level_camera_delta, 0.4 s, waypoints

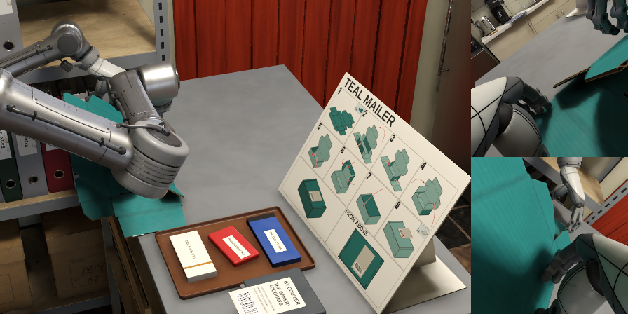R -197 943 1472, 1 100 -6, -24 7 97, 40, tips 14 20 134, 25 72 135, 7 81 135, -12 82 132. L -298 986 1688, 4 99 -11, -100 3 -5, 98, tips 9 6 134, 25 -108 136, 7 -108 135, -11 -108 131. Base. Camera 1864, 0 55 83, 100 0 0

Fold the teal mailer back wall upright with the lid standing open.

R521453415512505503503t499499500i501506500m500500500r500500499 L499510499499500500485t501491502i500500500m498500502r500500500 B500500500
